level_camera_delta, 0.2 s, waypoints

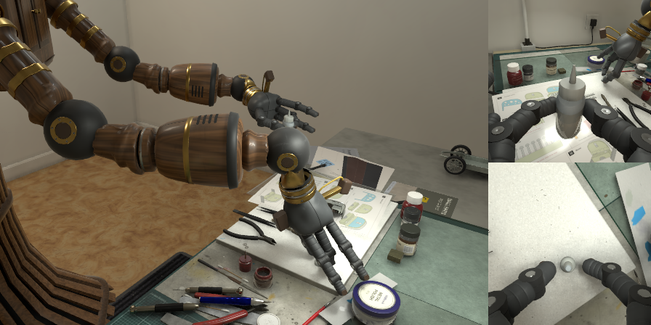R 147 480 623, 32 94 9, 42 -6 -91, 25, tips 0 -23 145, 23 103 129, 0 20 147, -23 103 129. L 111 346 959, 48 17 -86, -87 0 -49, 18, tips 0 20 144, 23 -77 145, 0 -17 146, -23 -77 145. Camera 1239, 1 42 91, 100 -2 0

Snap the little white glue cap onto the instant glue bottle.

R500501500500500500501t500500500i500500500m500501500r500500500 L500500500500500500486t500476489i500500500m500535481r500500500
